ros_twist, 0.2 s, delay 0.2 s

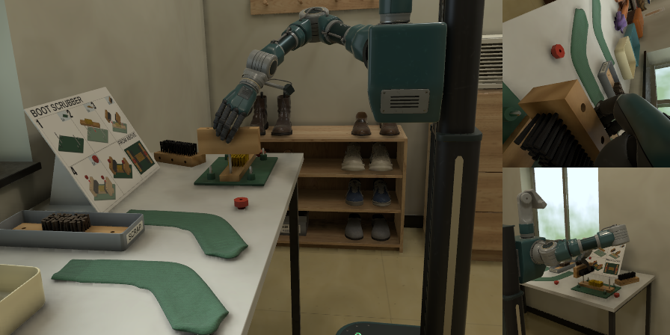R 480 -36 897, 47 -1 -88, -3 100 -2, 60, tips 16 7 125, 21 82 125, 4 82 125, -12 81 122, -27 78 109. Base. Camera 122 1235 1176, 22 -94 -27, -97 -22 -5

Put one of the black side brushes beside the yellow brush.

twist: {linear: {x: -0.001, y: 0.002, z: -0.093}, angular: {x: 0.00, y: 0.00, z: 0.01}}
gripper: {position: 0.045}
thumb: {thumb_x: 0.000, thumb_y: 0.000, thumb_z: 0.000}
index: {index_x: 0.000, index_y: 0.000, index_z: 0.000}
middle: {middle_x: 0.000, middle_y: 0.000, middle_z: 0.000}
ring: {ring_x: 0.000, ring_y: 0.000, ring_z: 0.000}
little: {little_x: 0.000, little_y: 0.000, little_z: 0.000}
cmd_vel: {linear: {x: 0.000, y: 0.000}, angular: {z: 0.00}}
